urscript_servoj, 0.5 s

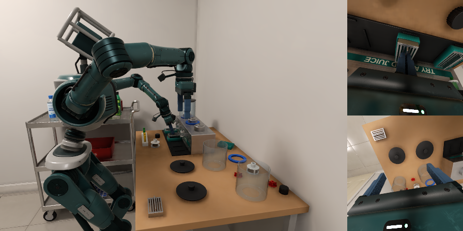R joints 138 48 -124 99 -59 90 -138, 439 -259 322, 0 0 -100, 0 100 0, 110. L joints 100 51 -122 111 68 -56 68, 482 233 65, 33 -1 -94, 1 100 -1, 3. Torso joints 365. Base. Camera 265 -1005 504, 17 95 -25, 98 -18 0
servoj([2.4139, 0.8317, -2.1616, 1.7316, -1.0348, 1.5765, -2.4063]) # right
rq_move(0) # right
servoj([1.7525, 0.8874, -2.1310, 1.9420, 1.1879, -0.9825, 1.1931]) # left
rq_move(248) # left
set_torso([0.365])
set_base([0.000, 0.000, 0.0000])

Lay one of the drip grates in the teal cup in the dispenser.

servoj([1.7428, 0.8850, -2.1329, 1.9400, 1.1725, -0.9765, 1.2022]) # left
rq_move(255) # left
